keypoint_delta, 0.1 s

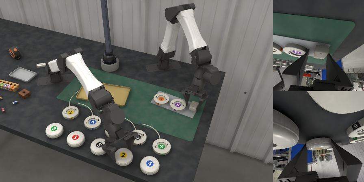R -56 929 655, 40 75 -53, 80 0 60, 75. L 274 927 933, -24 87 -43, 87 0 -50, 56. Camera 944, 0 67 75, 100 0 0

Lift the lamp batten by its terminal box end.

R503497496498501500498502499 L500500500504500498496500502
